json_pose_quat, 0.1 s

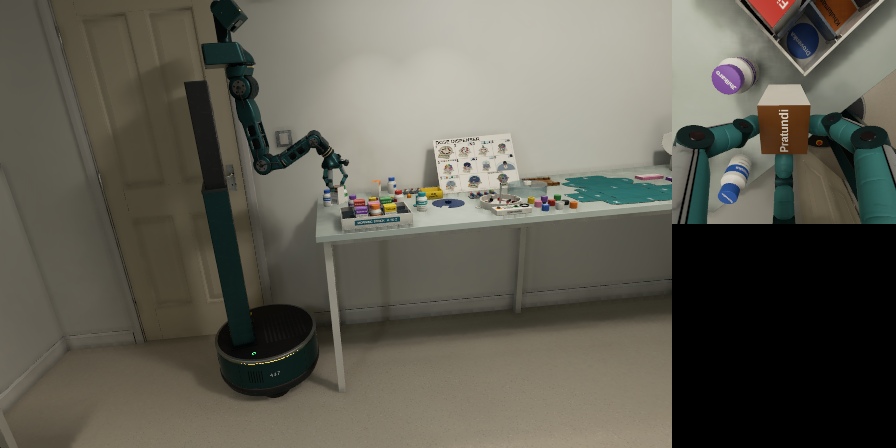R 411 -135 986, 1 -1 -100, -100 -1 -1, 39, tips 0 -31 153, 28 16 152, -17 10 148. Base. Camera -52 -1853 1396, 24 92 -31, 96 -28 -9
{"arm": {"position": [0.411, -0.135, 0.986], "rotation": [0.002, -0.709, 0.705, -0.005], "gripper": 0.039, "thumb": [0.000, -0.031, 0.153], "index": [0.028, 0.016, 0.152], "middle": [-0.017, 0.010, 0.148]}, "base": [0.000, 0.000, 0.000]}

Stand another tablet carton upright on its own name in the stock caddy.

{"arm": {"position": [0.427, -0.148, 1.006], "rotation": [0.000, -0.761, 0.649, 0.000], "gripper": 0.026, "thumb": [0.000, -0.025, 0.151], "index": [0.019, 0.011, 0.150], "middle": [-0.021, 0.012, 0.150]}}
